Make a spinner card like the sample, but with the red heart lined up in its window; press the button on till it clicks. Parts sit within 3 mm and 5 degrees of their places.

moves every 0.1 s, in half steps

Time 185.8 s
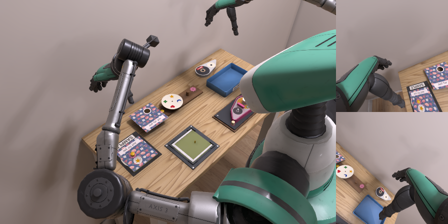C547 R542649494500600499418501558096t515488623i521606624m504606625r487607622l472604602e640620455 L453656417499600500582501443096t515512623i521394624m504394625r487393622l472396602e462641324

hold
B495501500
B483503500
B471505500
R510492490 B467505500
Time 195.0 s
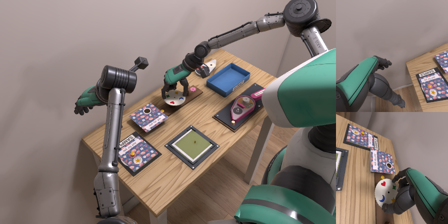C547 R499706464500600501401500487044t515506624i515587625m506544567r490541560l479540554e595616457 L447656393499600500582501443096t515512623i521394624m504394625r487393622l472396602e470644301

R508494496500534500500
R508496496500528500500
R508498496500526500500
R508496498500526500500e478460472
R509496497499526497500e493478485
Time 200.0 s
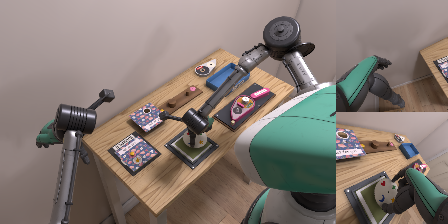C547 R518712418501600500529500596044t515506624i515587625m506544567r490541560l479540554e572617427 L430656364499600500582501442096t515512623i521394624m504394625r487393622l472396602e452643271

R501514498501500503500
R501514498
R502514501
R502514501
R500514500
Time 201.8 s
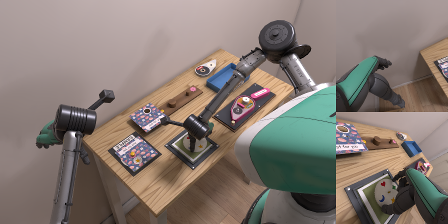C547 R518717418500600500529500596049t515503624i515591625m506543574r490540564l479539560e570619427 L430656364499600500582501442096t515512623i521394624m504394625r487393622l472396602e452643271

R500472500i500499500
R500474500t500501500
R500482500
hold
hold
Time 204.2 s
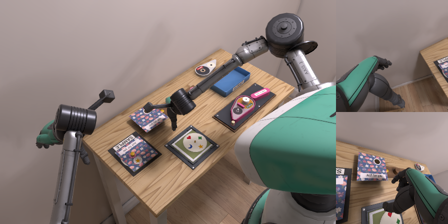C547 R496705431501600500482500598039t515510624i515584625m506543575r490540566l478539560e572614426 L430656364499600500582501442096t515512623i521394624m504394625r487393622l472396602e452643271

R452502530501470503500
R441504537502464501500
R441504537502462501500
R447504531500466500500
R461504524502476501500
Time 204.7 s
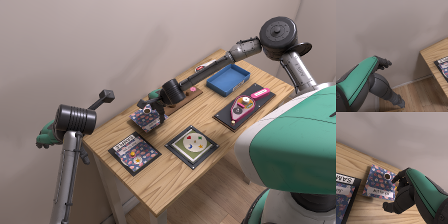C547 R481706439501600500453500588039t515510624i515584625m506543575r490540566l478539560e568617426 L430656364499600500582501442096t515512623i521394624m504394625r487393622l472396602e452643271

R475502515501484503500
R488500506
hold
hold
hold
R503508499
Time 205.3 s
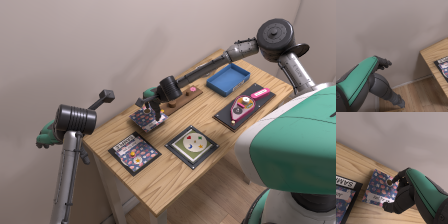C547 R478706441499600500447500585039t515510624i515584625m506543575r490540566l478539560e567618426 L430656364499600500582501442096t515512623i521394624m504394625r487393622l472396602e452643271

R503516499501498498500e499514504
R501522498e493516503
R500522500
R501520498
R501514498
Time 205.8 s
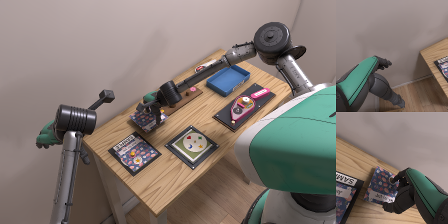C547 R478712441500600501446500584039t515510624i515584625m506543575r490540566l478539560e566621426 L430656364499600500582501442096t515512623i521394624m504394625r487393622l472396602e452643271

hold
hold
Rt500502500i500497500
Rt500505500i500495500
hold
Ri500495500
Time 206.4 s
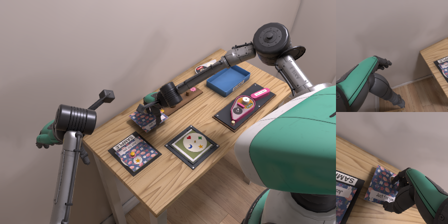C547 R478712441500600501446499584035t514512624i515582625m506543575r490540566l478539560e566621426 L430656364499600500582501442096t515512623i521394624m504394625r487393622l472396602e452643271

R502502501t500504500i500495500
Ri500499500
Rt501501500i501498500m500500499
Rt501506500i501493500m500500498r500500498l501500498
Rt501508499i501491499m500500497r500500497
Rm500500497l501501497
Rm500500497r500500497l501500497
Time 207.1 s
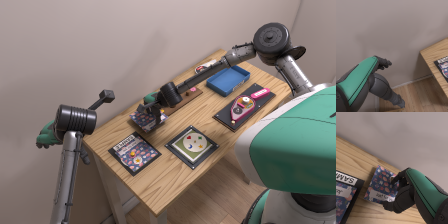C547 R478712441500600501446499584034t515513624i515580625m506544572r490540564l479539557e566621426 L430656363499600500582501442096t515512623i521394624m504394625r487393622l472396602e452643271

R500502500m500500497r500500497
Rm500500497r500500497l500500498
Rm500500497r500500497l500500498
R500500500
Rm500500497r500500497l500501498
hold
Rm500500497r500501498l500501498
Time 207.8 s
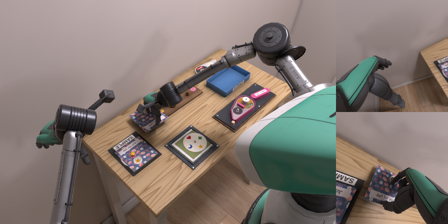C547 R478712441500600501446500584034t515513624i515580625m506544566r491540558l479540553e566621426 L430656364499600500582501442096t515512623i521394624m504394625r487393622l472396602e452643271

R500498500
R500492500
R500486500m500501498r499501499l500501499
R501488498
hold
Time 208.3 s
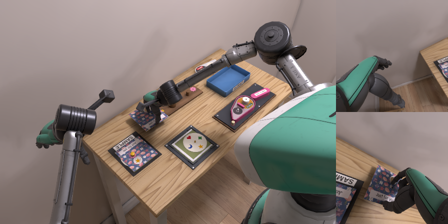C547 R478710441500600501446500584034t515513624i515580625m506544563r490541557l478541551e567620426 L430656364499600500582501442096t515512623i521394624m504394625r487393622l472396602e452643271

Rr500501499l500501499
hold
R500498500
R505488496
R514480490
R534478475500498500500
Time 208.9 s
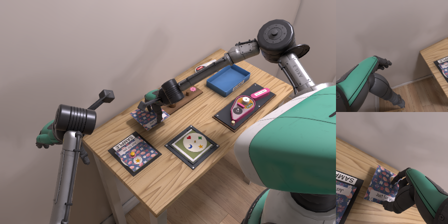C547 R480708440500600501446499584034t515513624i515580625m506545563r490542556l478542551e568619427 L430656364499600500582501442096t515512623i521394624m504394625r487393622l472396602e452643271

R555480463
R571484450500498500500
R576488446
R565494452498498499500
R549496464
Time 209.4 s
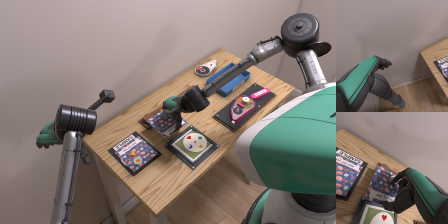C547 R498705427500600500444499583034t515513624i515580625m506545563r490542556l478542551e583616429 L430656363499600500582501442096t515512623i521394624m504394625r487393622l472396602e452643271

R535500473499498497500
R529502479
R542508471
R559514460500498500500
R565524455500498500500
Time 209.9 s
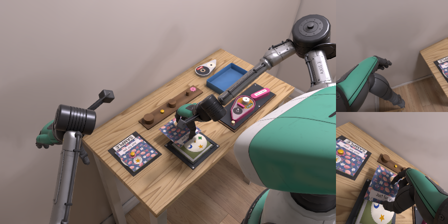C547 R510707419500600501443500582034t515513624i515580625m506545563r490542556l478542551e592617429 L430656364499600500582501442096t515512623i521394624m504394625r487393622l472396602e452643271

R562534455
R548532465499498497500
R529522479
R512510489
hold
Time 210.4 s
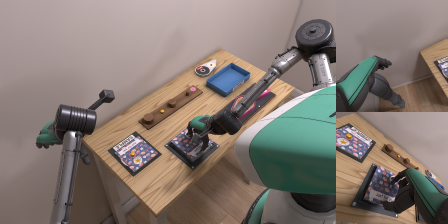C547 R519713412501600501442500582034t515513624i515580625m506545563r490542556l478542551e597621430 L430656364499600500582501442096t515512623i521394624m504394625r487393622l472396602e452643271

R500500500
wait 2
R501506498
R501512498
R500514500
R500512500
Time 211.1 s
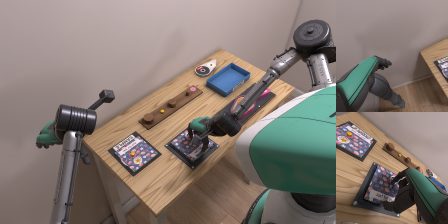C547 R519715412502600500442501582034t515513624i515580625m506545563r490542556l478542551e595622430 L430656364499600500582501442096t515512623i521394624m504394625r487393622l472396602e452643271

R500512500
R502512501
R500506500
hold
hold
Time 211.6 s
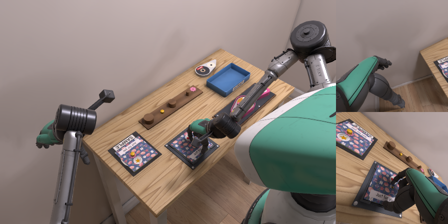C547 R519717412502600500442501582034t515513624i515580625m506545563r490542556l478542551e594622431 L430656364499600500582501442096t515512623i521394624m504394625r487393622l472396602e452643271

hold
Rt500508500i501493500m500500501l500499501
Rt500503500i500497500m500499505r500499504l501498503
Rt500499500i500502500m500498508r500498508l501498506
Rt500497500i500504500m500500507
Rt500496500m500500506l500499503
Rm500501505r500500502l500500502
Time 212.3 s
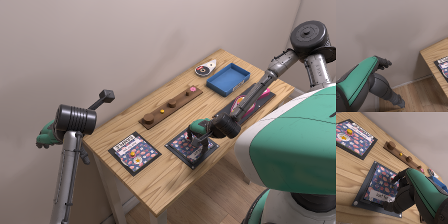C547 R519717412502600500442501582038t515511624i515584625m506544572r490540564l478540557e594622431 L430656364499600500582501442096t515512623i521394624m504394625r487393622l472396602e452643271

Rt500497500r500500502l500500502
Rr500500502
R501494498l500500502
R501482498t499499500
R500474500t499500500
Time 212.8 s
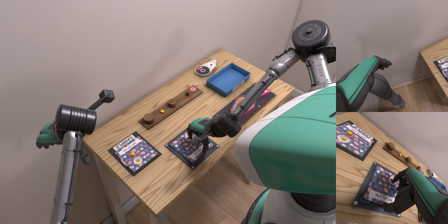C547 R519715412501600500442500582040t515508624i515584625m506544575r490540566l478540559e595622431 L430656364499600500582501442096t515512623i521394624m504394625r487393622l472396602e452643271

R502472501t500501500
R502478501
hold
Rt500501500
hold
hold
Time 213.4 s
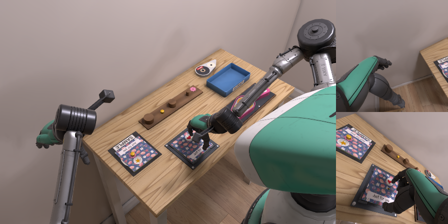C547 R520711412502600500442500582039t515510624i515584625m506544575r490540566l478540559e598621430 L430656364499600500582501442096t515512623i521394624m504394625r487393622l472396602e452643271

Rt500499500i500501500
R501498498t500495501i500506501
Rt500487500i500514500
Rt500482499i500518498
Rt500483498i500515498
Ri500509498
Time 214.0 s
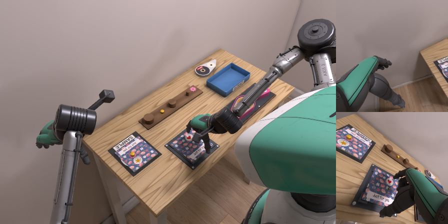C547 R520711412502600500442500582069t515490624i515604624m506544575r490540566l478540559e598621430 L430656364499600500582501442096t515512623i521394624m504394625r487393622l472396602e452643271

hold
hold
hold
R499498512499496502500t500505502i500489502
R499498526499494502500t500511502i500483501
R501496547500490500500t500511501i500484497
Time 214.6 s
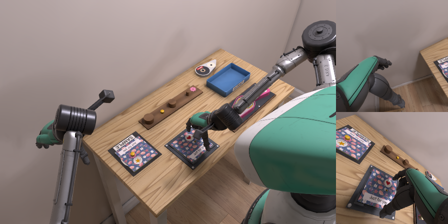C547 R519711416501600500440501580060t515493624i515592625m506544575r490540566l478540559e601622430 L430656363499600500582501442096t515512623i521394624m504394625r487393622l472396602e452643271

R502494564500486500500t500512500i500488490
R502494579500482500500t500508500i501489483
R503494584502482501500i501489486
R501496586502482501500t500501497i501490492
R501498586500480500500t500505493i500497498
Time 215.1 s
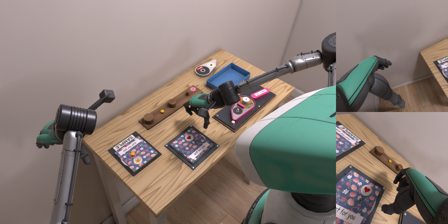C547 R519710437500600500427500569040t515504624i516574608m506544575r490540566l478540559e616628427 L430656364499600500582501442096t515512623i521394624m504394625r487393622l472396602e452643271

R501498586500480500500t501510486i501497500
R500498588502480501500t501511484i500499500e506506499
R500500588503480499500t501510488e492490502
R501502586501480498500t500502499i500498500e479478505
R501504586500480500500t499500502i500496499m500500498r500500499l501500499e470484508
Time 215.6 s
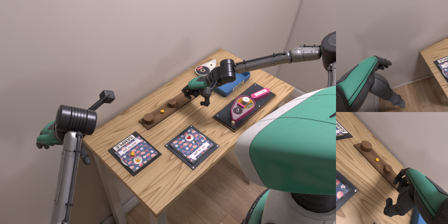C547 R519710461501600500416501554026t516517609i517572608m506544575r490540566l478540559e615628427 L430656363499600500582501442096t515512623i521394624m504394625r487393622l472396602e452643271

R499502587499480502500t500502498i500499500m500499500r500500501l501499500e467486509
R501508586500480500500t500501496i500501500r500500501
R503510584502480501500m500500501r500500501
R502512579502482501500t501503499
R503514570500484500500t500503500
